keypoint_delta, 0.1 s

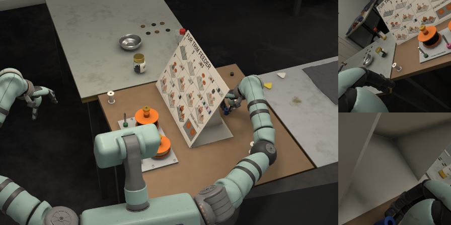R 234 1400 1525, -1 100 0, -68 0 73, 13, tips 13 26 105, 18 52 106, 4 52 106. L -423 1176 1280, 0 100 -1, -54 -1 -84, 81, tips 13 11 103, 18 -89 104, 4 -89 106. Base. Camera 1428, 0 68 73, 100 0 0

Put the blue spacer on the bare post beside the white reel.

R500504500492499509510500489t501509496i500495497m500499498 L500500500t500500500i500501500m500500500 B500500500
